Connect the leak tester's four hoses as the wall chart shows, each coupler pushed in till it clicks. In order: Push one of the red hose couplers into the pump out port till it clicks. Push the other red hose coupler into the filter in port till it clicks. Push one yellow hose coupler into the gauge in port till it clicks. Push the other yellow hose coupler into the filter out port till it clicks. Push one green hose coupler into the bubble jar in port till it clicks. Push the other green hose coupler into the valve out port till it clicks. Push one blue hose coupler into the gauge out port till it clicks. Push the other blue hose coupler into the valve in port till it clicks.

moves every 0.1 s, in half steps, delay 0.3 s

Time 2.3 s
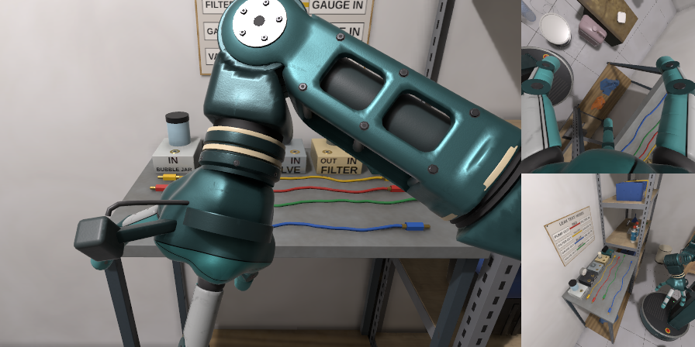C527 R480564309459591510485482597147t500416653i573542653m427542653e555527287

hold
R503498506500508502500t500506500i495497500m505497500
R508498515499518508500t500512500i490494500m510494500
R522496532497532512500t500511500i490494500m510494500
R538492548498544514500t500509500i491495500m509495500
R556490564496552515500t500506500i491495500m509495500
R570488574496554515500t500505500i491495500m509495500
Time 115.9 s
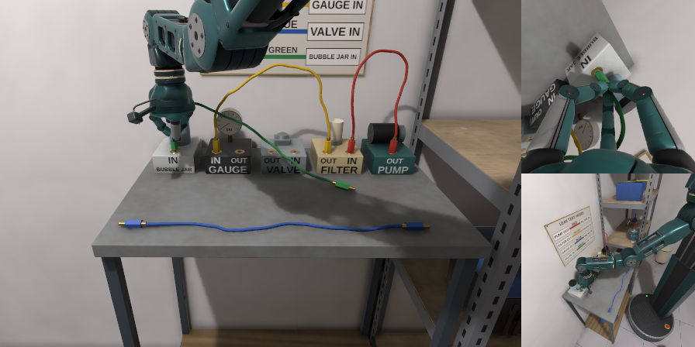C527 R447571446481583552471444578004t500490651i508505653m489506653e488511374

R502524500
R500528500
R500532500
R500534500
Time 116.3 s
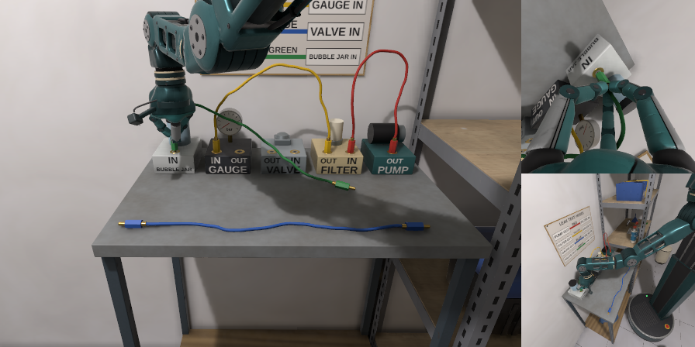C527 R447571446480583553471444577004t500491650i509505653m490506653e488511374

R500530502
R502532500
hold
hold
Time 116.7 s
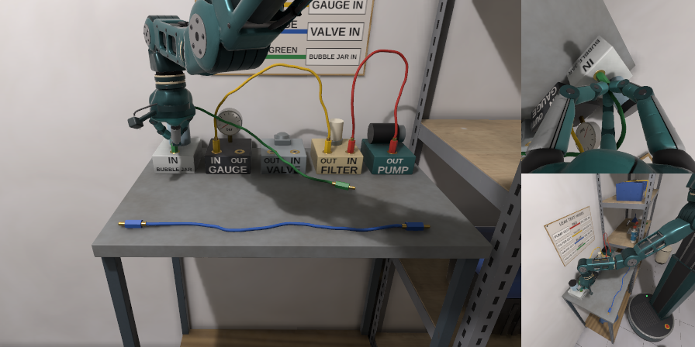C527 R447573446480582553472443577004t500491650i509505652m490506653e488511374

hold
Rt500498502i489494495m511494494
Rt500499501i488493494m512493493
Rt500500501i487492493m513492492
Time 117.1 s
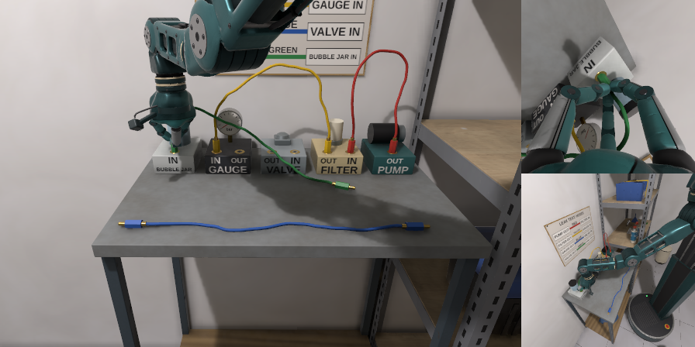C527 R447574445480582553472443577002t500495648i510506653m489506653e488511374

Rt500501501i486492492m514492492
Rt500502500i485491491m515491491
R500520504t500501500
R500508504t500495502i492496495m508495495
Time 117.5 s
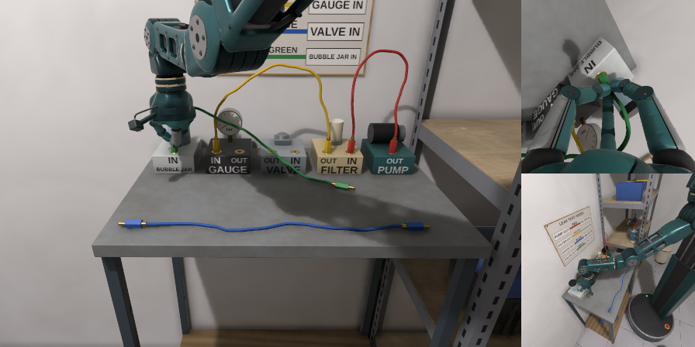C527 R447574445480582553472443577002t500495648i510506653m489506653e488512374

R500496504t500487504i503502499m498501498
R500490504t500483504i509505499m492505499
R500486502t500484504i510506500m491505500
R502486500t500492501m491505500
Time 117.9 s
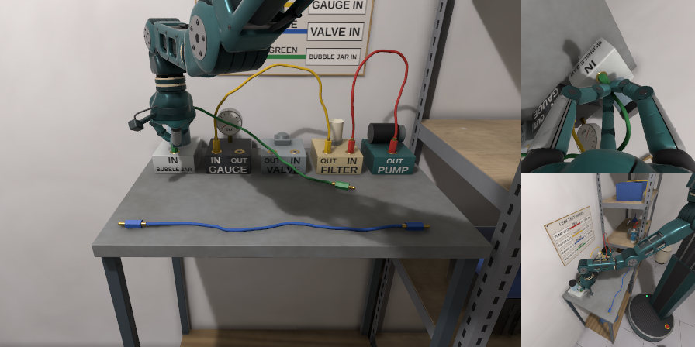C527 R447574445480583553471443577002t500495648i510506653m489506653e488512374

R501492496502500502500t500498501i504502501m494504501
R503494492506500503500m496502500
R506496483513500504500
R510494471521500507500i499500500
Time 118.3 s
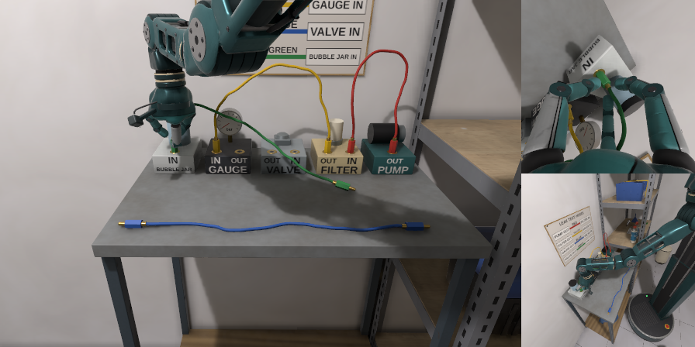C527 R447572446481583552471444578027t500477653i519511652m481511652e488512374

R519492459525496507500
R535494455518488500500m502499500
R552504461511476489500m503498500
R573522469505466477500
